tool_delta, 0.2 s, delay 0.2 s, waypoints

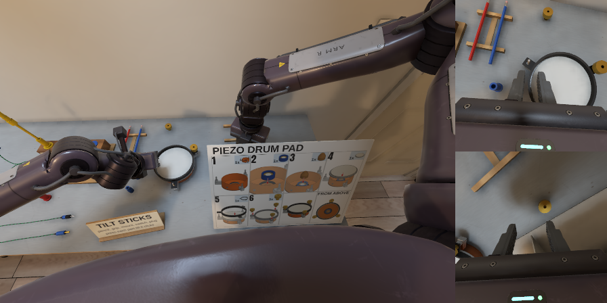R 68 525 342, 0 100 0, 90 0 -44, 48. L -266 519 303, -9 78 62, 99 -1 16, 20. Base. Camera 1427, 0 85 53, 100 0 0

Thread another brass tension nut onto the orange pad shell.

R507523504500500465500 L502500498500500502500 B500501500
